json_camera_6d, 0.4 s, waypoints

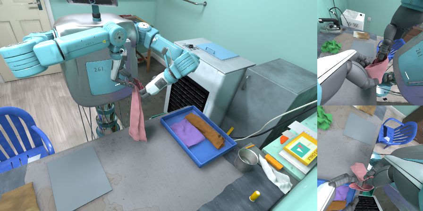R -115 -91 778, 61 49 62, -78 49 38, 0, tips 12 41 125, 23 47 125, 2 50 126. L -56 -78 801, -43 3 90, 59 -74 31, 36, tips 15 -22 124, 21 -72 125, 4 -72 125. Base. Camera 814, 9 -77 -64
{"right": {"position": [-0.115, -0.091, 0.778], "rotation": [0.113, 0.717, -0.687, -0.782, 0.491, 0.383], "gripper": 0.000, "thumb": [0.012, 0.041, 0.125], "index": [0.023, 0.047, 0.125], "middle": [0.002, 0.050, 0.126]}, "left": {"position": [-0.056, -0.078, 0.801], "rotation": [-0.681, -0.668, -0.298, 0.595, -0.743, 0.307], "gripper": 0.036, "thumb": [0.015, -0.022, 0.124], "index": [0.021, -0.072, 0.125], "middle": [0.004, -0.072, 0.125]}, "base": [0.000, 0.000, 0.000]}

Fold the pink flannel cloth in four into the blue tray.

{"right": {"position": [-0.115, -0.091, 0.778], "rotation": [0.113, 0.717, -0.687, -0.782, 0.491, 0.383], "gripper": 0.000, "thumb": [0.017, 0.065, 0.114], "index": [0.019, 0.032, 0.118], "middle": [0.005, 0.039, 0.121]}, "left": {"position": [-0.058, -0.077, 0.799], "rotation": [-0.681, -0.668, -0.298, 0.595, -0.743, 0.307], "gripper": 0.015, "thumb": [0.015, -0.032, 0.124], "index": [0.021, -0.063, 0.126], "middle": [0.004, -0.062, 0.125]}, "base": [0.000, 0.000, 0.000]}
